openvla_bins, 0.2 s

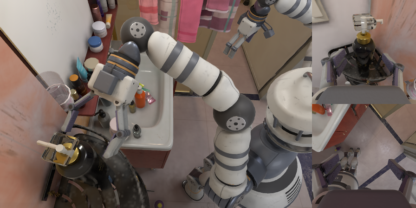R 343 -234 793, -4 48 88, 77 -54 33, 120. L -135 70 382, -43 91 0, -89 -42 19, 96. Camera 897, 4 -48 -88

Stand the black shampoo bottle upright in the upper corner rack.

128 128 128 128 128 128 255 135 105 131 118 123 127 204
